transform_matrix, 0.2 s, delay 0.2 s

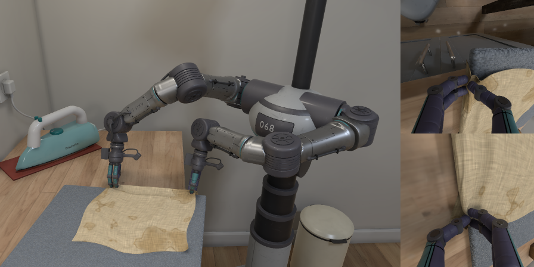R 432 -295 864, 32 23 -92, 74 55 39, 0, tips 0 -2 93, 8 6 96, -8 6 96. L 304 -121 863, 35 6 -93, 76 57 32, 0, tips 0 6 94, 8 -4 95, -8 -3 95. Camera 870 362 1386, -70 -57 -42, -65 76 5
right matrix: -0.594 0.740 0.316 0.432 0.805 0.546 0.233 -0.295 0.000 0.393 -0.920 0.864; gripper: 0.000; thumb: 0.000 -0.002 0.093; index: 0.008 0.006 0.096; middle: -0.008 0.006 0.096
left matrix: -0.549 0.759 0.351 0.304 0.822 0.565 0.065 -0.121 -0.149 0.324 -0.934 0.863; gripper: 0.000; thumb: 0.000 0.006 0.094; index: 0.008 -0.004 0.095; middle: -0.008 -0.003 0.095

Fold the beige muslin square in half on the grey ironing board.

right matrix: -0.593 0.741 0.316 0.432 0.805 0.546 0.231 -0.296 -0.001 0.391 -0.920 0.863; thumb: 0.000 0.005 0.090; index: 0.008 -0.003 0.092; middle: -0.008 -0.003 0.092
left matrix: -0.549 0.760 0.348 0.302 0.823 0.565 0.064 -0.122 -0.148 0.322 -0.935 0.862; thumb: 0.000 -0.003 0.089; index: 0.008 0.001 0.093; middle: -0.008 0.002 0.092
